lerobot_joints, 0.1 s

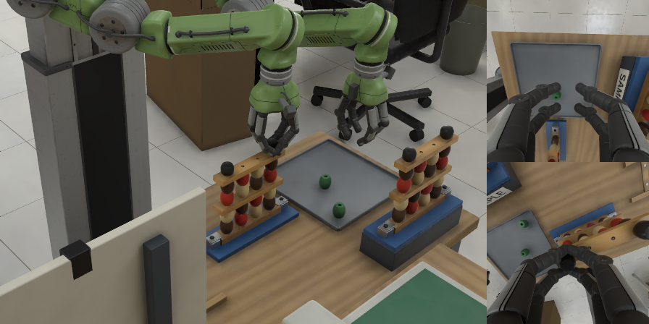R joints -34 -1 61 42 135 127 -79, 470 62 187, 0 0 -100, -38 -93 0, 0, tips 19 -5 146, 18 4 147, -18 4 146, -18 -5 145. L joints 12 9 18 81 52 -137 -140, 509 293 140, 0 0 -100, 100 1 0, 22, tips 19 19 147, 18 -19 146, -18 -19 147, -18 19 146. Torso joints 847. Base. Camera 1361 -854 1019, -60 57 -57, 67 74 3
{"right_j1.pos": -33.7, "right_j2.pos": -1.1, "right_j3.pos": 61.0, "right_j4.pos": 42.0, "right_j5.pos": 134.7, "right_j6.pos": 127.4, "right_j7.pos": -79.4, "right_grip.pos": 0, "right_thumb_x.pos": 19.1, "right_thumb_y.pos": -4.8, "right_thumb_z.pos": 145.7, "right_index_x.pos": 18.4, "right_index_y.pos": 4.3, "right_index_z.pos": 146.7, "right_middle_x.pos": -18.4, "right_middle_y.pos": 4.1, "right_middle_z.pos": 146.0, "right_ring_x.pos": -18.4, "right_ring_y.pos": -5.0, "right_ring_z.pos": 145.3, "left_j1.pos": 12.4, "left_j2.pos": 9.2, "left_j3.pos": 18.0, "left_j4.pos": 80.5, "left_j5.pos": 51.9, "left_j6.pos": -137.3, "left_j7.pos": -140.1, "left_grip.pos": 17, "left_thumb_x.pos": 18.5, "left_thumb_y.pos": 18.9, "left_thumb_z.pos": 146.6, "left_index_x.pos": 18.4, "left_index_y.pos": -18.7, "left_index_z.pos": 146.1, "left_middle_x.pos": -18.4, "left_middle_y.pos": -18.8, "left_middle_z.pos": 146.5, "left_ring_x.pos": -18.4, "left_ring_y.pos": 18.7, "left_ring_z.pos": 146.4, "t1.pos": 846.8, "forward.pos": 0.0, "left.pos": 0.0, "turn_left.pos": 0.0}

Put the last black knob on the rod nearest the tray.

{"right_j1.pos": -33.6, "right_j2.pos": 0.7, "right_j3.pos": 56.4, "right_j4.pos": 46.4, "right_j5.pos": 132.9, "right_j6.pos": 130.1, "right_j7.pos": -51.2, "right_grip.pos": 0, "right_thumb_x.pos": 18.6, "right_thumb_y.pos": 18.7, "right_thumb_z.pos": 131.4, "right_index_x.pos": 18.4, "right_index_y.pos": -30.9, "right_index_z.pos": 121.7, "right_middle_x.pos": -18.4, "right_middle_y.pos": -29.7, "right_middle_z.pos": 122.1, "right_ring_x.pos": -18.4, "right_ring_y.pos": 26.8, "right_ring_z.pos": 123.0, "left_j1.pos": 12.4, "left_j2.pos": 9.2, "left_j3.pos": 18.0, "left_j4.pos": 80.5, "left_j5.pos": 51.9, "left_j6.pos": -137.3, "left_j7.pos": -140.1, "left_grip.pos": 17, "left_thumb_x.pos": 18.6, "left_thumb_y.pos": 18.3, "left_thumb_z.pos": 146.6, "left_index_x.pos": 18.4, "left_index_y.pos": -17.9, "left_index_z.pos": 146.3, "left_middle_x.pos": -18.4, "left_middle_y.pos": -18.9, "left_middle_z.pos": 146.5, "left_ring_x.pos": -18.4, "left_ring_y.pos": 18.0, "left_ring_z.pos": 146.4, "t1.pos": 846.7, "forward.pos": 0.1, "left.pos": 0.0, "turn_left.pos": 0.0}
